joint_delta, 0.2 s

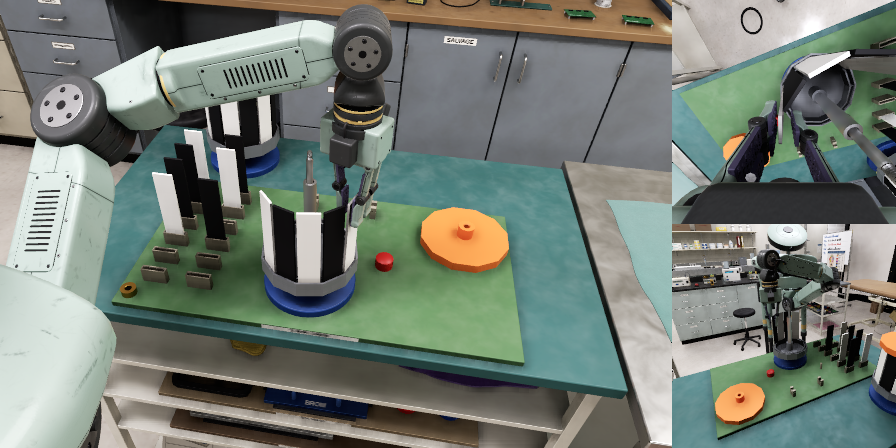R joints -23 120 73 91 59 105 -64, 630 -240 212, 0 0 -100, 22 98 0, 18. Torso joints 602. Base. Camera 43 -368 693, 73 19 -65, 27 -96 3

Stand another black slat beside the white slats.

hold
